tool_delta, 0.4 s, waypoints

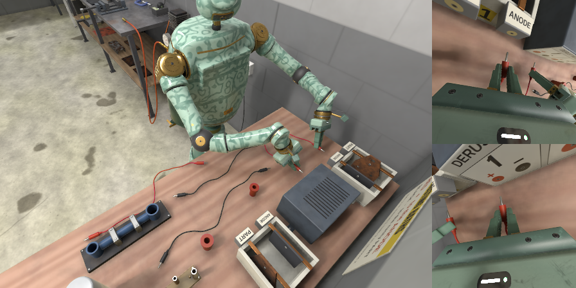R 348 792 562, 54 83 -12, -73 39 -57, 13. L 456 754 648, -2 84 -53, -73 -38 -57, 13. Base. Camera 842, 0 76 66, 100 0 0

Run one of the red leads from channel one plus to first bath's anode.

R509501505500500500487 L510500505500500500487
